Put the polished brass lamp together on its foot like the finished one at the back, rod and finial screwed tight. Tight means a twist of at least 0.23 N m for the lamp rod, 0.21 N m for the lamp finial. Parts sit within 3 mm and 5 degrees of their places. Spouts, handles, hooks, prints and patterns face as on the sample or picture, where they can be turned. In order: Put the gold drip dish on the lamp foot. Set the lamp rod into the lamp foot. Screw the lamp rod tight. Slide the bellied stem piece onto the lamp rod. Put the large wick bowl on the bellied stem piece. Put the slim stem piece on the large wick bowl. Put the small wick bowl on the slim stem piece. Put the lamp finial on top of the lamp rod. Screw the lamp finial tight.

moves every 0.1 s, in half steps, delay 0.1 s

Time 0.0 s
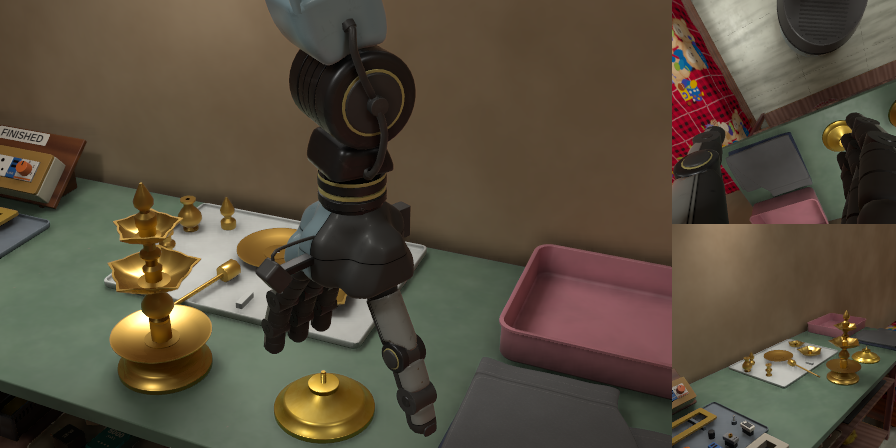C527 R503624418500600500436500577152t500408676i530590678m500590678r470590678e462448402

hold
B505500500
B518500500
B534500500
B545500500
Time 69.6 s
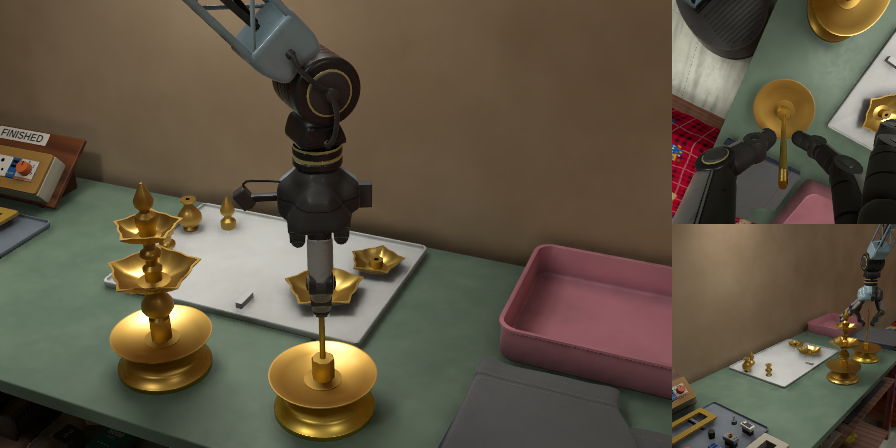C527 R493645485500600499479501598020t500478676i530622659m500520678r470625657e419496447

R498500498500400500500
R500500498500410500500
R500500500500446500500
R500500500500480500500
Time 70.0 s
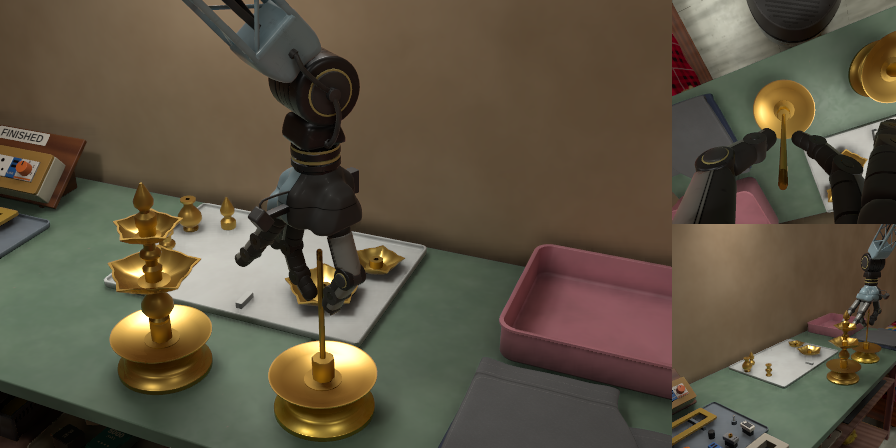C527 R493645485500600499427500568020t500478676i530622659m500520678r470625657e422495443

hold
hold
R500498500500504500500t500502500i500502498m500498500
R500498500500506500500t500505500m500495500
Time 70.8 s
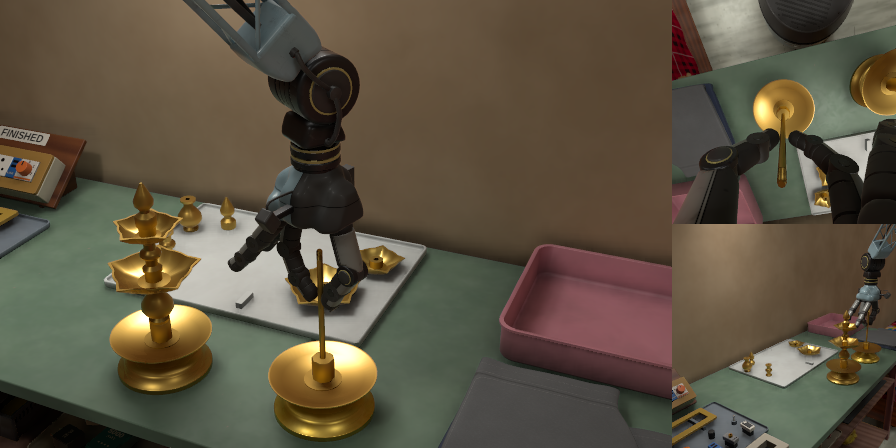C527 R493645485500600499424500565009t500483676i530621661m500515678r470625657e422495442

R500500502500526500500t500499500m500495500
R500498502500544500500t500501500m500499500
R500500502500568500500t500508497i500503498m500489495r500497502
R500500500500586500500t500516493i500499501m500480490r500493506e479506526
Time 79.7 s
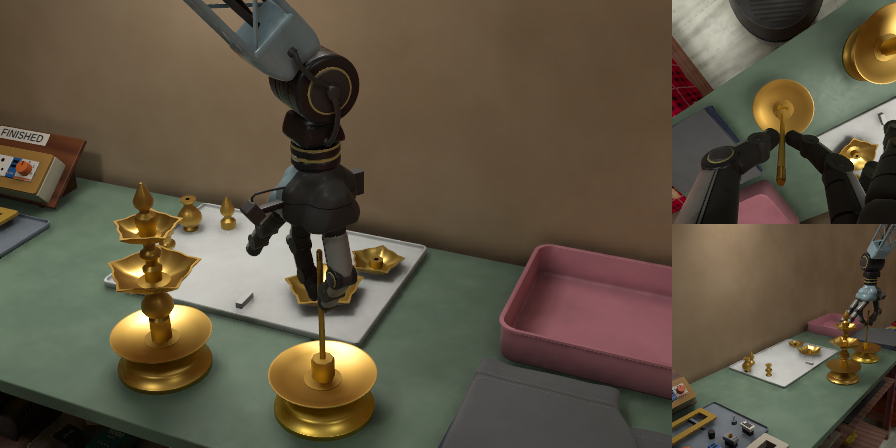C527 R493645485500600500453500588004t500483676i530623658m500511678r470620661e420495445

R500500502500600500500t500519491i500492506m500474486r500493505
R500498500500600500500t500519491i500492506m500474486r500492506e477510532
R500498500500600500500i500492505r500492505
R500500502500600500500i500492505r500492505
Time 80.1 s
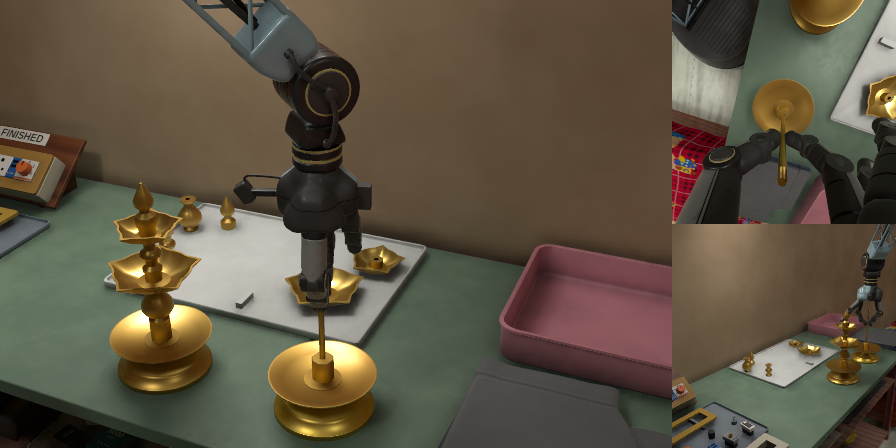C527 R493645485500600500521500598002t500485676i530614665m500510677r470613667e416497451

R500500500500600500500i500492505e474514538
R500498500500602500500i500493504r500493504
R500500502498602500500i500493504r500494503
R500500500498604500500i500493504r500495503
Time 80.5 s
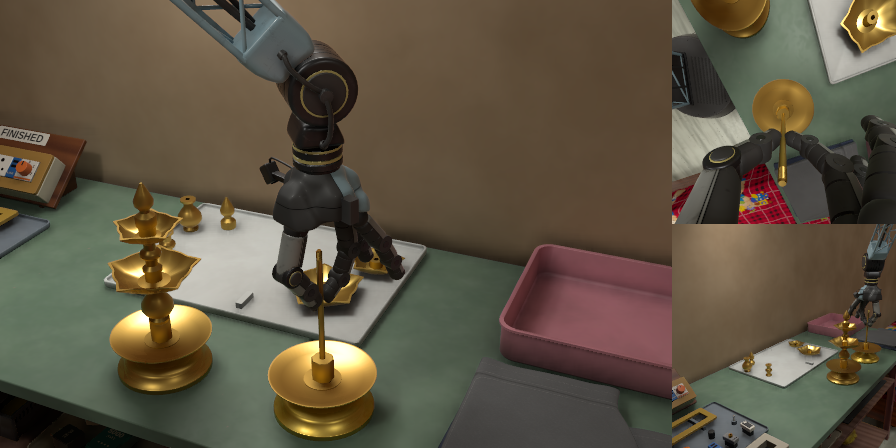C527 R493645485500600500580500559002t500485676i530604671m500510677r470605672e411500458

R500500500500604500500i500494503r500496502e470524545
R500500500500604500500i500494503r500496502
R500500500500604500500
R502500500500606500500e469532549
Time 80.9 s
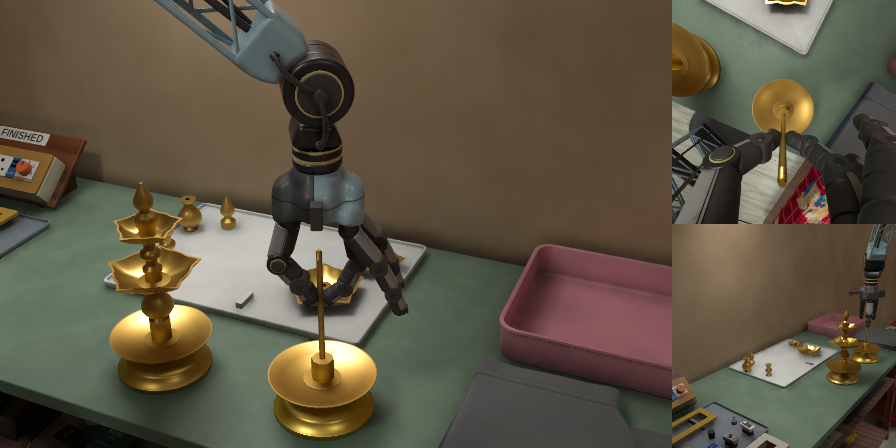C527 R493645485500600500599500490002t500485675i530597675m500510677r470599675e404504467

R500500500500606500500
R500500500498604500500
R500500500500600500500e469542553
R500500500500600500500
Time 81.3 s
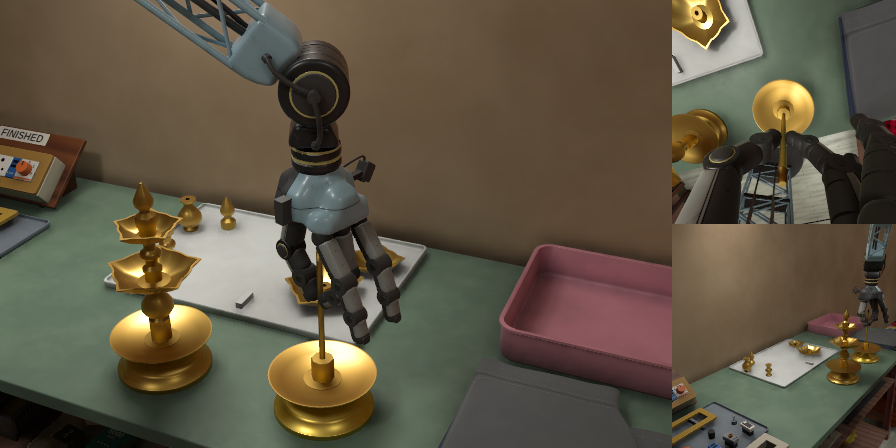C527 R493645485500600500559500419002t500485675i530595676m500510677r470597676e396513479

R500500500500600500500
R502500500500600502500
R500500500500598502500e477550548
R500500500498596500500
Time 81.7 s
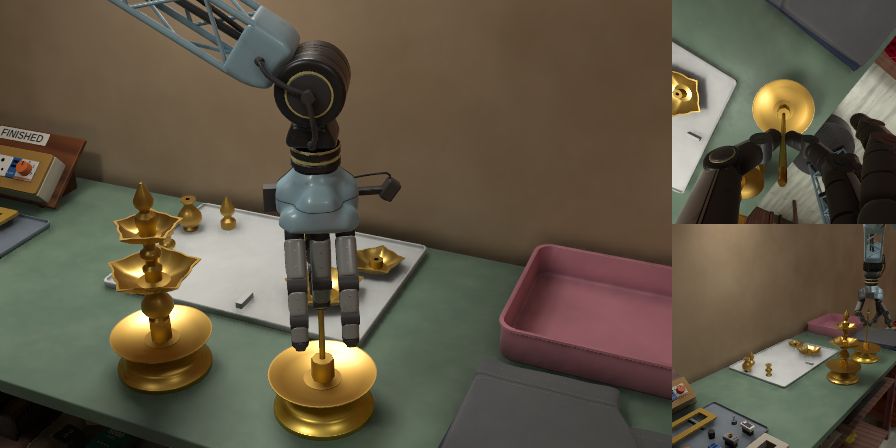C527 R493645485500600500500500400002t500485675i530595676m500510677r470597676e392519486

R500500500498596500500
R500500498500596500500e482552542
R502500498500594500500
R500500500500594500500
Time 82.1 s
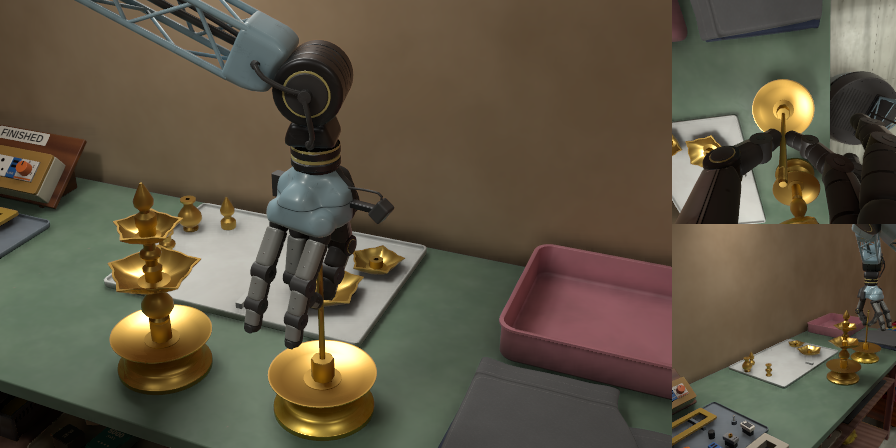C527 R493645485500600500430500428002t500485675i530595676m500510677r470597676e386533498

R500502498500594500500e487552535
R500500498500592500500
R500500500498588500500
R500502498500562500500e494536520
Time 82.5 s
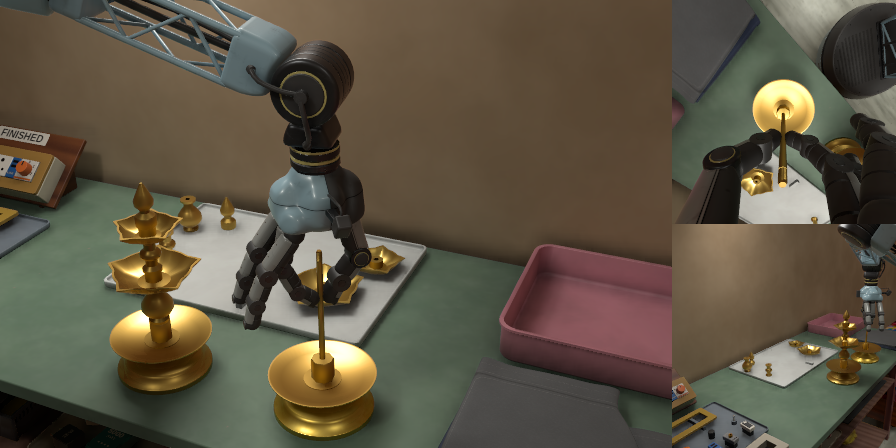C527 R493645485500600500402500478002t500485675i530595676m500510677r470597676e384540503

R500500498500528500500
R500500498
hold
Rt500516493m500477489r500499500
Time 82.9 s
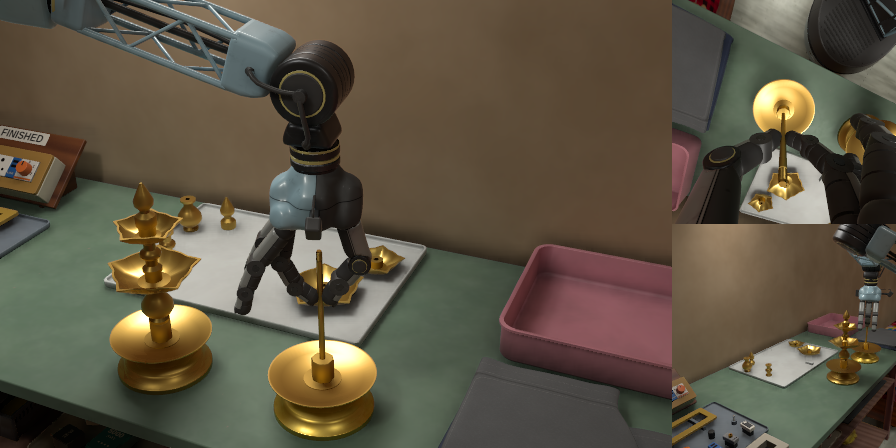C527 R493645485500600500400500506002t500485675i530595676m500510677r470597676e383545505

Rt500507497m500490496
Rt500499500m500499500r500501500
R500500498500498500500m500501500r500501500
R500502498500496500500t500499500
R500502498500480500500
R500500500500460500500t500498500m500501500
